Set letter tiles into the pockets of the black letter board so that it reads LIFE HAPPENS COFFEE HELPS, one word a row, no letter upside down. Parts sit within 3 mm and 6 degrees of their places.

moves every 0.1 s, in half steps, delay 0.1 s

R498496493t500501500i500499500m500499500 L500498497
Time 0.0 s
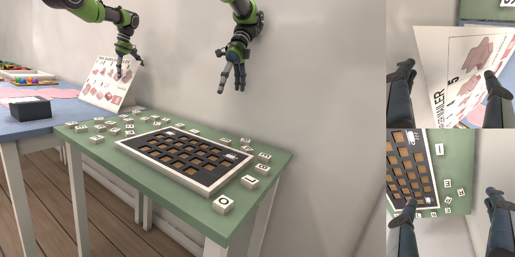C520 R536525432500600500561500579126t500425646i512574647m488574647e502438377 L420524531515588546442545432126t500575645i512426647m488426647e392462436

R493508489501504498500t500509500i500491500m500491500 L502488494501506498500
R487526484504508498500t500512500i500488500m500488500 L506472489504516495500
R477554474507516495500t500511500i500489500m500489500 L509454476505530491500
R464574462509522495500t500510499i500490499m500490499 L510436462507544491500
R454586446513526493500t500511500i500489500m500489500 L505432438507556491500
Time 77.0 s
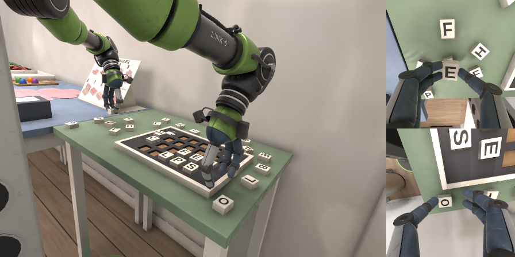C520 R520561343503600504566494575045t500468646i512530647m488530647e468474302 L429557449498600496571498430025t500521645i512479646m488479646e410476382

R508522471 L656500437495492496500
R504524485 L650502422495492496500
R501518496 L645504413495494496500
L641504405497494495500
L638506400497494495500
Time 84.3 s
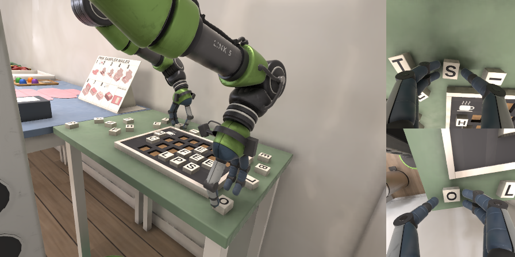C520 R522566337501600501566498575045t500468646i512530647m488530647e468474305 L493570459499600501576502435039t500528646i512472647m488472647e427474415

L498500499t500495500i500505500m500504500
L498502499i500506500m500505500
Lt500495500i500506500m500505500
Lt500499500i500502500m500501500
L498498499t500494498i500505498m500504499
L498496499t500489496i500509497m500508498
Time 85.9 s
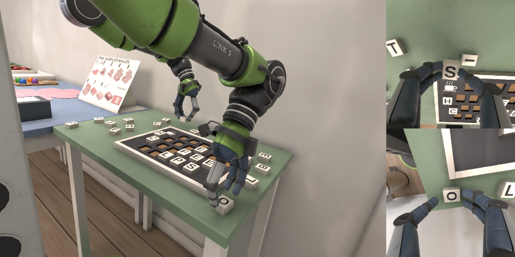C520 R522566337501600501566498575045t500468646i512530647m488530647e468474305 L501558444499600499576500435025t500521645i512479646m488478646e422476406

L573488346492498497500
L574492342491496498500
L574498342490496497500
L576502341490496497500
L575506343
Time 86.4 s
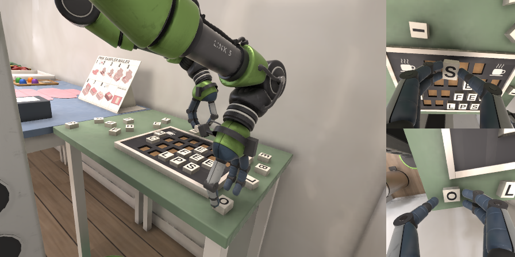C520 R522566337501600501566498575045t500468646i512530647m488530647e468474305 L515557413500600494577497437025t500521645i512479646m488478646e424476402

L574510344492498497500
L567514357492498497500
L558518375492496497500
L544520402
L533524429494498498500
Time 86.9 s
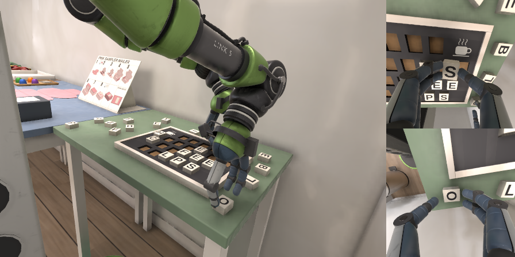C520 R522566337501600501566498575045t500468646i512530647m488530647e468474305 L528560386501600490579493439025t500521645i512479646m488479646e434475399

L518526458
L509524479
L501518493
hold
hold
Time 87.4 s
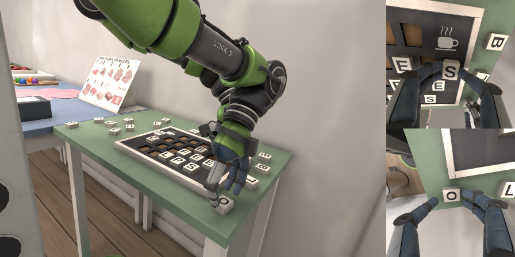C520 R522566337501600501566498575045t500468646i512530647m488530647e468474305 L531565381501599488579492439025t500521645i512479646m488478646e438473398

hold
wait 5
L497504500498498503500
L496510502496496505500
L498512503498496506500
L498510503503496505500
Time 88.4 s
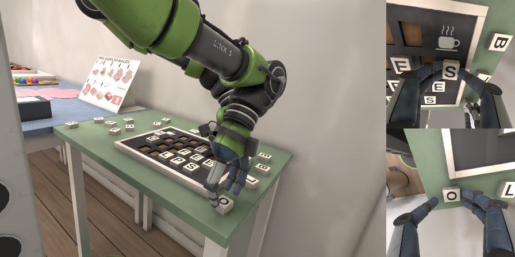C520 R522566337501600501566498575045t500468646i512530647m488530647e468474305 L530566381499599487580493440025t500521645i512479646m488478646e440473398

L500510500516498505500
L499510494523500506500
L498508493522500505500
Lt500491497i500508497
Li500508498
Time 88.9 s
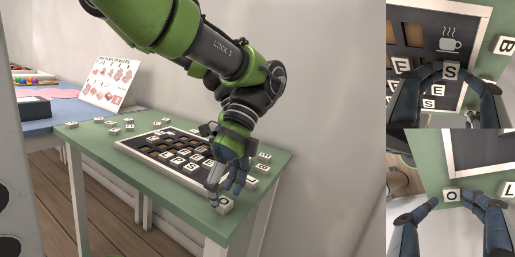C520 R522566337501600502566498575045t500468646i512530647m488530647e468474305 L531568381496600498580502440025t500521645i512479646m488479646e442472396

hold
Lt500490497i500509497m500509497
Li500510497
Lt500492498i500507498m500507498
Lt500497499i500502499m500502499
L498500499t500501500i500499500m500499500
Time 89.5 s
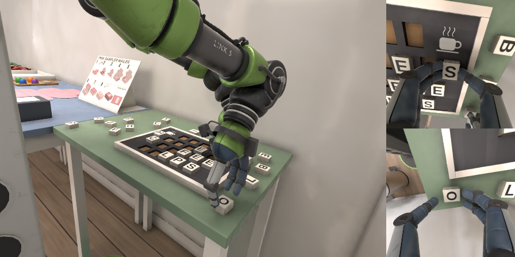C520 R522566337501600501566498575045t500468646i512530647m488530647e468474305 L531568381496600499580502441025t500521644i512479646m488478646e442472396

L498498499t500502500i500498500m500498500
L497492500t500504500i500497500m500497500
L497478500t500505500i500496500m500496500
L495462503500502500500t500508500i500493500m500494500
L481460518501508498500t500506501
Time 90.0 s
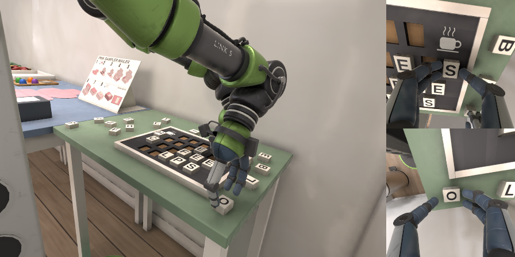C520 R522566337501600501566498575045t500468646i512530647m488530647e468474305 L531565381496600499580502440036t500527645i512474646m488473646e440473396

L463468540501514498500
L440476570500524497500m500498500
L420482592498532499500t500501500
L405486611498538499500
L398486620501542498500
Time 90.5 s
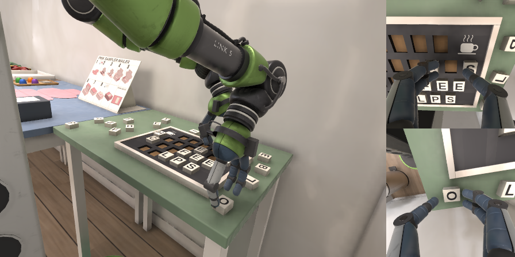C520 R522566337501600502566498575045t500468646i512530647m488530647e468474305 L520560395497600499570501428044t500531645i512470646m488470646e428476399

L391490626501544498500
L390492627501544498500
L390494627500546500500
L390498627500546500500
L390500630503546500500
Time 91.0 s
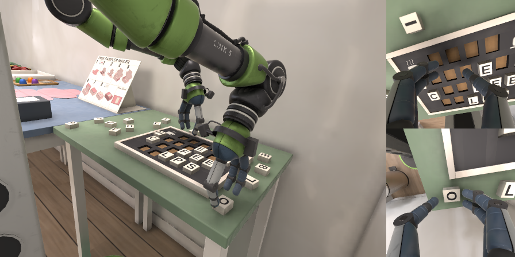C520 R522566337501600502566498575045t500468646i512530647m488530647e468474305 L499559420499600500545500411044t500532645i512470646m488470646e417477401

L389506629503544500500
L389508629502544501500
L390510627502544501500
L399514616502542501500
L412516602502536501500
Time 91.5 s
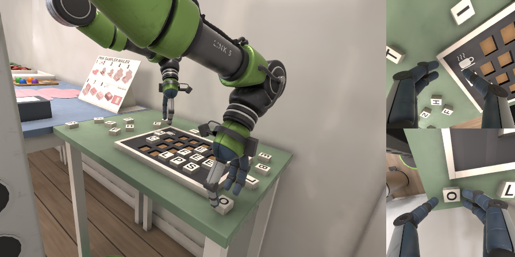C520 R522566337501600501566498575045t500468646i512530647m488530647e468474305 L478561445501600501517501401044t500532645i512470646m488470646e417477404

L431518581503528502500
L449518559503520502500
L469520536
L482522516
L492516507502504501500
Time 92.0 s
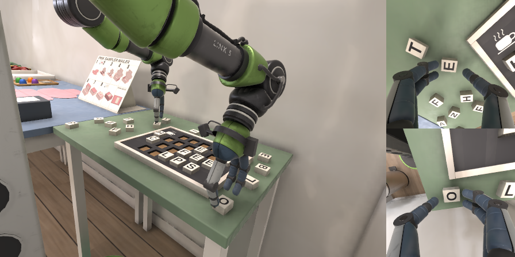C520 R522566337501600501566498575045t500468646i512530647m488530647e468474305 L468565457501600501503501400044t500532645i512470646m488470646e420476409

hold
hold
hold
hold
L500508497
L500516497500498500500
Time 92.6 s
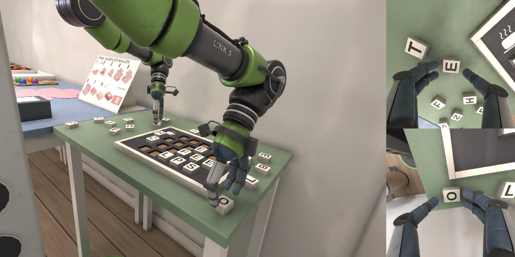C520 R522566337501600501566498575045t500468646i512530647m488530647e468474305 L468566457500600502502502400044t500532645i512470646m488470646e420476410

L500522497
L500522500
L500518500
L500512500500500500500
hold
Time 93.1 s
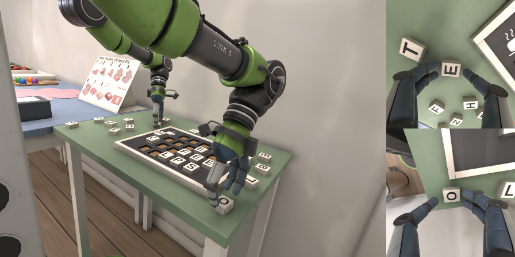C520 R522566337501600501566498575045t500468646i512530647m488530647e468474305 L468570457500600502503502400044t500532645i512470646m488470646e422476412

hold
hold
L498500499
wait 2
L498500499t500495500i500505500m500504500
L497502498
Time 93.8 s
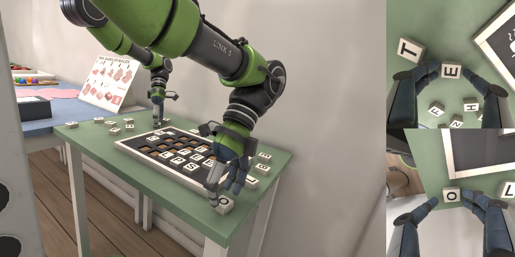C520 R522566337501600501566498575045t500468646i512530647m488530647e468474305 L468571457500600501503501400043t500531645i512471646m488470646e422476412

Lm500505500
Lt500496500i500504500m500504500
L500498497i500502500m500502500
L500496497t500488497i500509498m500508498
L500488497t500481493i500515496m500514496
L498476499t500483494
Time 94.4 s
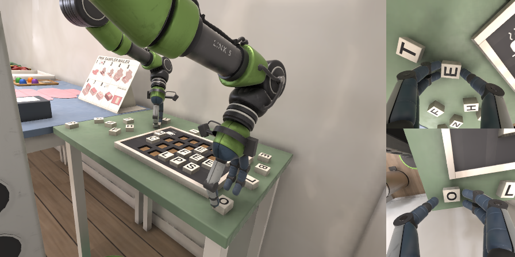C520 R522566337501600501566498575045t500468646i512530647m488530647e468474305 L468571457500600501503501400031t500524645i512476646m488475646e422476412

L498458499t500485495i500514496
L498444496500502500500t500488496i500513496m500512497
L503444477500506500500t500489497i500512497m500511497
L506450451500514497500t500490497i500511497m500510497
L511462415501524496500m500509498
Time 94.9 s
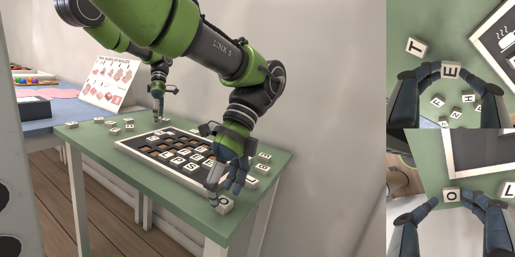C520 R522566337501600501566498575045t500468646i512530647m488530647e468474305 L468562455500600502501502400031t500524645i512476646m488476646e418477407

L513472383501532493500t500490497i500510497
L517480358501540493500t500491498
L518486344502544491500
L521492338502546491500i500509498
L521496334502548491500
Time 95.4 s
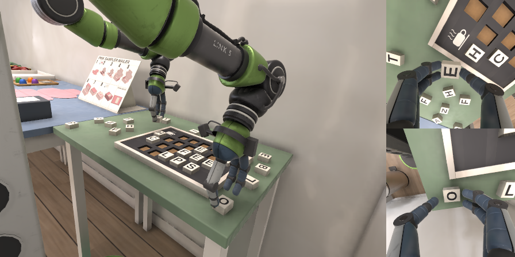C520 R522566337501600501566498575045t500468646i512530647m488530647e468474305 L471558434504600502480503402031t500524645i512476646m488476646e410477396

L520504332502548491500i500508498m500507498
L520508335503546490500t500491497
L516514350502542491500t500492498i500507498m500506499
L514518369502538491500
L512524397501530493500
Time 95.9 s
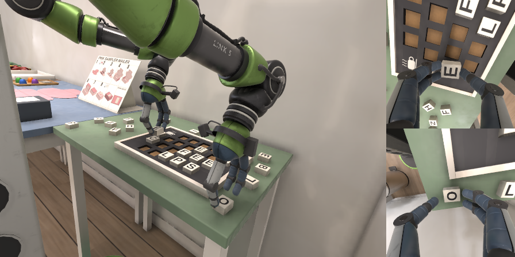C520 R522566337501600501566498575045t500468646i512530647m488530647e468474305 L476559400511599503449508414031t500524645i512476646m488476646e398476395

L508528428499520494500
L506530457498512496500
L502528478
L502520491
Lt500493498
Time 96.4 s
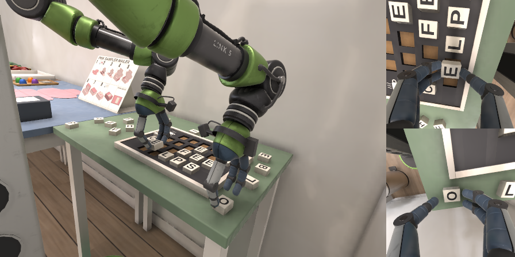C520 R522566337501600501566498575045t500468646i512530647m488530647e468474305 L477564388514599502439510421031t500524645i512476646m488476647e400477397

hold
hold
hold
R500508500 L497506500503498502500
R502516501 L497510500506498505500
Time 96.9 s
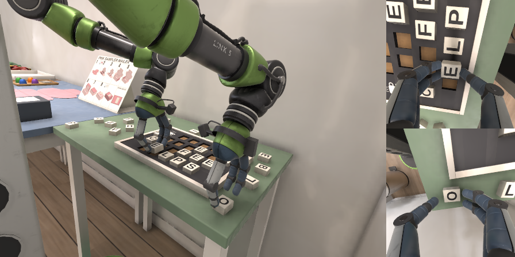C520 R522566337501600501566498575045t500468646i512530647m488530647e468474305 L478565388514599501439510421031t500525645i512476646m488476647e400477397

R503522502 L496512499506498505500
R502522501 L496512499504498508500
R500518500 L500512500502500517500
R497512500 L506512499500500526500
R497508500 L506508499500500523500
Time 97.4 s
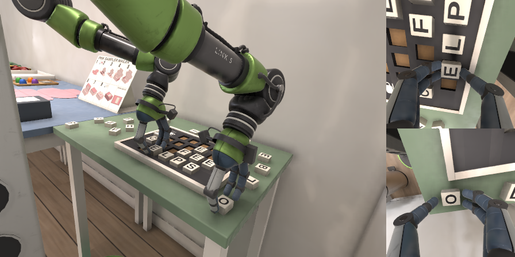C520 R522570337501600501566498575045t500468646i512530647m488530647e470475306 L477568388505600505439507421031t500524645i512476646m488476647e406477397

R500504500
Lt500492498i500508498m500507498
Lt500491498m500508498
Li500509498
hold
Rt500504500i500496500m500496500 Lt500493498i500507498m500506498
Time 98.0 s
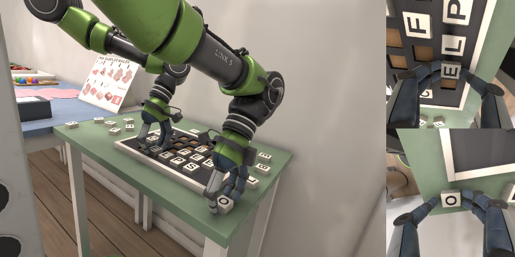C520 R522571337501600501566498575045t500468646i512530647m488530647e470475306 L477568388499600504439503421031t500524645i512476646m488476647e410477398

Rt500505500i500495500m500495500 L500502500t500498500i500502500m500502500
R498502499t500505500i500495500m500495500 Lt500501500i500499500m500499500
Rt500501500i500499500m500499500 L500498500t500502500i500498500m500498500
Rt500507498i500495499m500495499 L498494499t500504500i500497500m500497500
Rt500514495i500489497m500489497 L498478499t500505500i500496500m500496500
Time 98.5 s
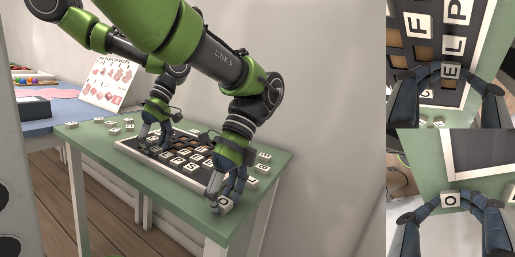C520 R522571337501600501566498575036t500473645i512526647m488526647e470475306 L478568388499600504439503421035t500526645i512474647m488474647e410477398

R499496502t500519494i500486496m500486496 L496464502
R497488500t500516495 L482462514500504500500i500497500
R497476500t500514496 L464470533498506499500t500502501
R498460499t500513497i500488497m500488497 L441478555498512499500
R496446502t500512497 L422484573498514499500
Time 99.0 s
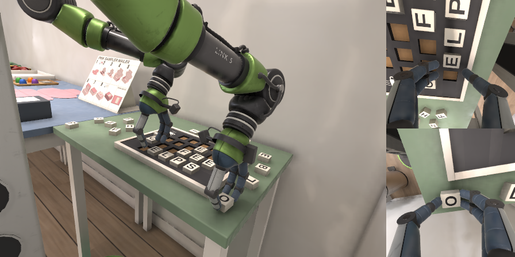C520 R522568337501600501566498575031t500476644i512524646m488524646e469474306 L473562392499600504437503422044t500531645i512470647m488470647e404477397

R488442516502498497500i500489497m500489497 L406486587500518500500
R476448534508498493500t500511497i500490498m500490498 L397486595501520498500
R456460562511498493500t500510497i500491498m500491498 L392488598503520492500
R442472587512498497500t500509497i500492498m500492498 L389488599507520491500
R429480607513496500500t500508498 L389492599508520493500
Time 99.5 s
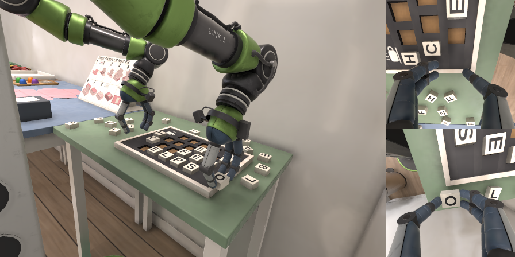C520 R517559346505600506565493575031t500476645i512524646m488524646e468473299 L454559411504600503428505431044t500532646i512470647m488470647e390475389

R422486619512496504500i500493498m500493498 L388494600508522499500
R417490625509496507500t500507498 L390498601505522504500
R416494630505496509500 L390502601501522508500
R415500631501496508500 L390506601497520510500
R415504631499496507500i500494498 L390508601494520511500
